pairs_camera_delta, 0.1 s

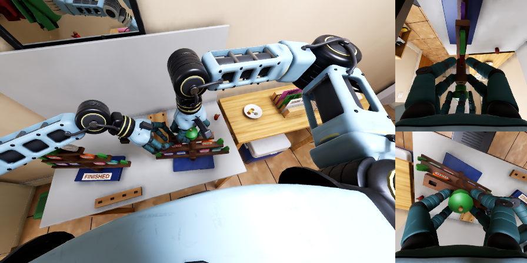R -23 3 438, -2 49 87, -84 46 -28, 33, tips 19 -25 130, 19 24 130, -19 23 130, -19 -24 130. L -109 34 473, 64 32 70, -11 -86 49, 16, tips 19 16 131, 19 -16 131, -19 -17 131, -19 17 131. Base. Head -14 60. Camera 660, 0 -50 -87

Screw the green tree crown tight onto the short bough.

R: position x=+0 y=+1 z=+0 rotation rx=-0.1 ry=-0.1 rz=-0.1 grip=+3 thumb thumb_x=+0 thumb_y=+0 thumb_z=+0 index index_x=+0 index_y=+2 index_z=+0 middle middle_x=+0 middle_y=+2 middle_z=+0 ring ring_x=+0 ring_y=+0 ring_z=+0 | L: position x=+0 y=+0 z=+0 grip=-1 thumb thumb_x=+0 thumb_y=+0 thumb_z=+0 index index_x=+0 index_y=+0 index_z=+0 middle middle_x=+0 middle_y=+34 middle_z=-19 ring ring_x=+0 ring_y=-35 ring_z=-20 | base forward=+0 left=+0 turn_left=+0.0
